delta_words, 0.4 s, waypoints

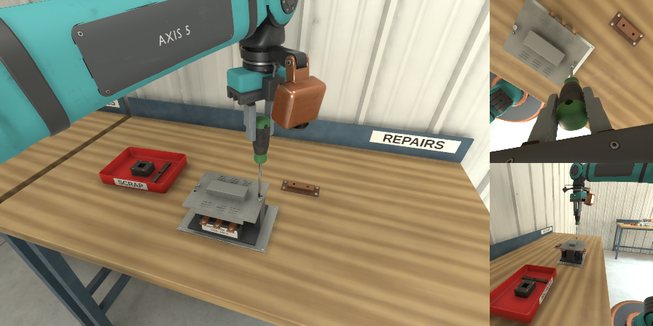R 25 243 438, 0 100 0, 86 0 52, 31. Base. Camera 515, -1 59 81, 100 2 0

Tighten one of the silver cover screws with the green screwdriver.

R left 2 up 1 near 4 ccw 56 close 31 B500500500
